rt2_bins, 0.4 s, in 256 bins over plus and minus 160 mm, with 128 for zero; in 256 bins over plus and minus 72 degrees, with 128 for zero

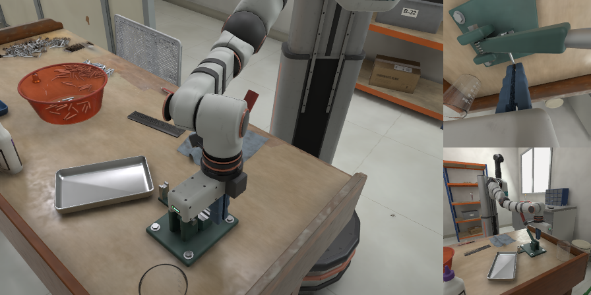R 503 -356 73, 0 1 -100, -70 71 1, 4. Camera 946 -400 578, -78 7 -62, 6 100 4

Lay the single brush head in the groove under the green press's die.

0 121 122 114 128 128 128 255
